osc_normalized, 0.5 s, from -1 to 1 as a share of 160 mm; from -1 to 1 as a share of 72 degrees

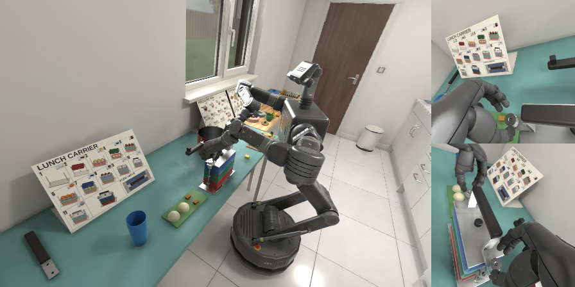R 366 61 217, -3 18 -98, 93 37 4, 33, tips 15 23 124, 24 70 126, 6 71 126, -10 40 66, -22 39 59. L 452 264 215, 5 -16 -99, -99 -13 -3, 32, tips 14 -23 124, 24 -70 125, 6 -70 125, -10 -41 66, -22 -39 59. Base. Camera 363 1037 764, 8 -85 -51, -99 -14 9

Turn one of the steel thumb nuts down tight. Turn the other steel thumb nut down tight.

[0.001, 0.002, -0.117, 0.000, 0.000, 0.000, 0.32, 0.000, 0.000, 0.000, 0.000, 0.000, 0.000, 0.000, 0.000, 0.000, 0.000, 0.000, 0.000, 0.000, 0.000, 0.000, 0.002, -0.004, -0.116, 0.000, 0.000, 0.000, 0.33, 0.000, 0.000, 0.000, 0.000, 0.000, 0.000, 0.000, 0.000, 0.000, 0.000, 0.000, 0.000, 0.000, 0.000, 0.000, 0.000, 0.000, 0.000]
